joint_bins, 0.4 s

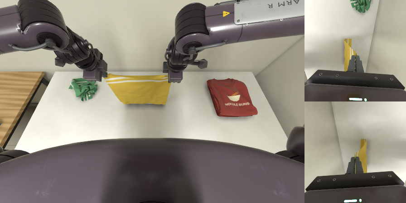R joints 119 29 -111 119 -71 -5 88, 475 -85 1224, 39 0 -92, -92 0 -39, 3. L joints 119 58 -111 126 -75 -6 66, 472 219 1234, 38 -1 -93, 93 0 38, 2. Torso joints 942. Base. Head 0 62. Camera 120 1 1634, 47 0 -88, 0 -100 0

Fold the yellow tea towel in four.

121 128 127 144 129 139 143 11 135 132 110 147 129 138 141 10 128 128 128 128 128 128
